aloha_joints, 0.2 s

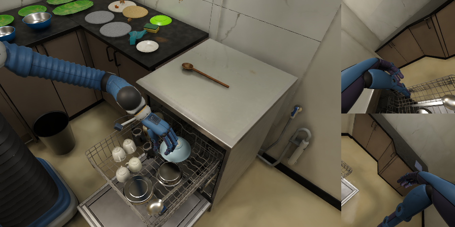R joints 91 21 -61 114 58 -114 76, 632 40 925, 0 0 -100, 100 0 0, 116, tips 15 -27 139, 23 111 142, 6 111 142, -11 112 137. L joints 29 51 -5 112 33 -82 40, 732 523 691, 21 -3 -98, -92 -35 -19, 36, tips 15 -16 145, 23 -67 142, 6 -67 142, -10 -68 138. Torso joints 299. Camera 1114 179 1439, -47 49 -73, 72 70 1
[0.498, 0.890, -0.093, 1.962, 0.582, -1.426, 0.701, 0.31, 0.015, -0.016, 0.145, 0.023, -0.067, 0.142, 0.006, -0.067, 0.142, -0.010, -0.068, 0.138, 1.591, 0.369, -1.056, 1.995, 1.008, -1.982, 1.333, 1.00, 0.015, -0.027, 0.139, 0.023, 0.111, 0.142, 0.006, 0.111, 0.142, -0.011, 0.112, 0.137, 0.299]

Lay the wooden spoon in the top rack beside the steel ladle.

[0.513, 0.929, -0.051, 1.983, 0.554, -1.548, 0.784, 0.31, 0.015, -0.016, 0.145, 0.023, -0.066, 0.142, 0.006, -0.066, 0.142, -0.010, -0.067, 0.138, 1.591, 0.368, -1.056, 1.996, 1.009, -1.983, 1.334, 1.00, 0.015, -0.027, 0.139, 0.023, 0.111, 0.142, 0.006, 0.111, 0.142, -0.011, 0.111, 0.137, 0.299]
